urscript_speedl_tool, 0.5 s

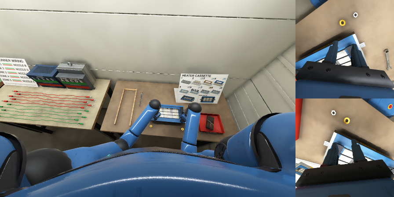R 297 785 282, 0 100 0, -84 0 -54, 37. L 47 783 304, 0 100 1, -73 0 69, 37. Base. Camera 893, 0 85 53, 100 0 0

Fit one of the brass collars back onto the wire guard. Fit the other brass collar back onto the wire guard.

speedl(in_tool([0.082, 0.024, 0.099, 0.01, 0.00, 1.21]), a=5) # right
rq_move(155) # right
speedl(in_tool([0.082, -0.025, 0.100, 0.00, 0.00, -1.23]), a=5) # left
rq_move(155) # left
set_base([0.000, 0.000, 0.000])
